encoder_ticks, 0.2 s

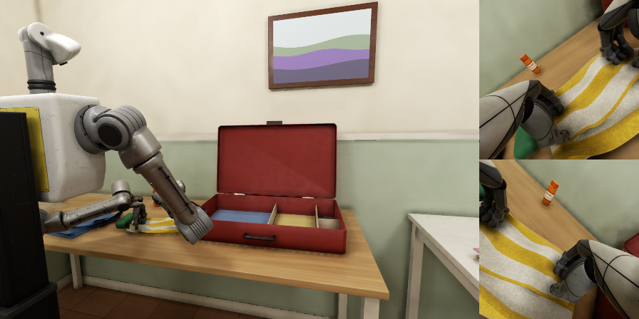R joints 20 24 -46 104 10 -68 37, 585 -92 18, 0 1 -100, 94 34 1, 19, tips 16 33 134, 25 69 135, 6 69 135, -11 63 131. L joints 11 13 -47 108 -16 -88 62, 518 89 19, 1 0 -100, -98 -21 -1, 38, tips 14 -23 134, 25 -78 135, 6 -78 135, -11 -79 131. Torso joints 814. Base. Camera -506 -756 509, 95 29 -14, 29 -96 -2
2280,2320,1527,3230,2161,1274,2469,19,16,33,134,25,69,135,6,69,135,-11,63,131,2171,2201,1511,3277,1862,1052,2759,38,14,-23,134,25,-78,135,6,-78,135,-11,-79,131,814,0,0,2048

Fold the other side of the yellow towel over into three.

2280,2319,1527,3229,2161,1276,2469,20,16,33,134,25,69,135,6,69,135,-11,63,131,2170,2201,1511,3273,1862,1056,2760,38,14,-24,134,25,-78,135,6,-78,135,-11,-79,131,814,0,0,2048
